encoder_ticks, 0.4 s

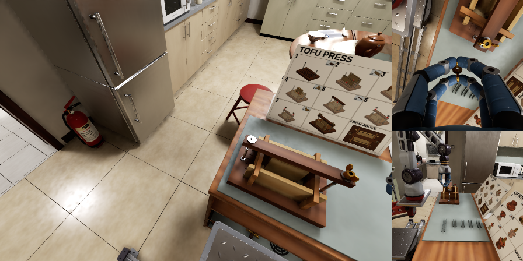R joints 17 -9 138 -1 50 -43, 575 -89 213, 0 -1 -100, 90 44 0, 0, tips 18 -8 146, 18 6 146, -18 7 146, -18 -7 146. Torso joints 368. Base. Camera 294 226 534, 55 29 -78, 47 -88 0
2246,1950,3622,2041,2618,1560,0,18,-8,146,18,6,146,-18,7,146,-18,-7,146,368,0,0,2048

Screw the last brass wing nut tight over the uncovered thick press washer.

2013,1946,3613,2048,2633,1595,0,19,12,134,18,-24,127,-18,-23,127,-18,24,127,368,0,0,2048
